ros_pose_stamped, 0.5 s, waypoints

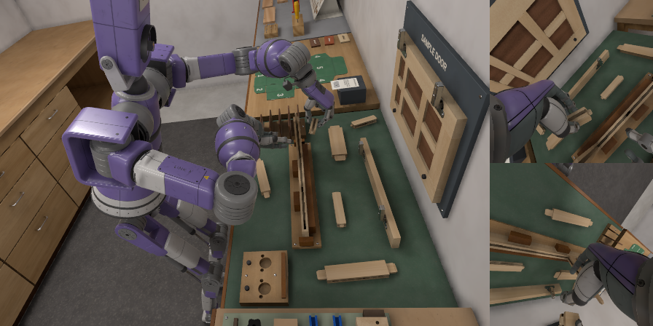R 439 71 215, 92 10 -39, -38 55 -75, 25, tips 15 19 124, 15 74 125, 6 43 74, -10 40 66. L 539 113 263, -25 12 -96, -94 21 27, 14, tips 15 -32 124, 25 -61 126, 6 -61 125, -10 -43 56. Base. Camera 502 -754 908, -18 72 -67, 98 8 -19
right_pose: {position: {x: 0.4394, y: 0.0709, z: 0.2154}, orientation: {x: -0.417, y: 0.721, z: -0.225, w: 0.505}}
right_gripper: {position: 0.0250}
right_thumb: {thumb_x: 0.0150, thumb_y: 0.0189, thumb_z: 0.1244}
right_index: {index_x: 0.0154, index_y: 0.0745, index_z: 0.1253}
right_middle: {middle_x: 0.0063, middle_y: 0.0433, middle_z: 0.0737}
right_ring: {ring_x: -0.0099, ring_y: 0.0402, ring_z: 0.0655}
left_pose: {position: {x: 0.5392, y: 0.1132, z: 0.2626}, orientation: {x: 0.617, y: -0.774, z: -0.125, w: 0.061}}
left_gripper: {position: 0.0144}
left_thumb: {thumb_x: 0.0152, thumb_y: -0.0317, thumb_z: 0.1241}
left_index: {index_x: 0.0245, index_y: -0.0610, index_z: 0.1257}
left_middle: {middle_x: 0.0055, middle_y: -0.0613, middle_z: 0.1247}
left_ring: {ring_x: -0.0098, ring_y: -0.0425, ring_z: 0.0558}
base: {forward: 0.0000, left: 0.0000, turn_left: 0.000}

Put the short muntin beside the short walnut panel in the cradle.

right_pose: {position: {x: 0.3864, y: 0.0991, z: 0.1818}, orientation: {x: -0.228, y: 0.874, z: -0.139, w: 0.407}}
right_gripper: {position: 0.0253}
right_thumb: {thumb_x: 0.0151, thumb_y: 0.0188, thumb_z: 0.1244}
right_middle: {middle_x: 0.0063, middle_y: 0.0438, middle_z: 0.0734}
right_ring: {ring_x: -0.0100, ring_y: 0.0404, ring_z: 0.0660}
left_pose: {position: {x: 0.5044, y: 0.1731, z: 0.3137}, orientation: {x: 0.649, y: -0.759, z: 0.048, w: -0.027}}
left_gripper: {position: 0.0002}
left_thumb: {thumb_x: 0.0181, thumb_y: -0.0544, thumb_z: 0.1155}
left_index: {index_x: 0.0220, index_y: -0.0474, index_z: 0.1209}
left_middle: {middle_x: 0.0052, middle_y: -0.0505, middle_z: 0.1199}
left_ring: {ring_x: -0.0098, ring_y: -0.0417, ring_z: 0.0561}
base: {forward: -0.0001, left: 0.0000, turn_left: 0.000}
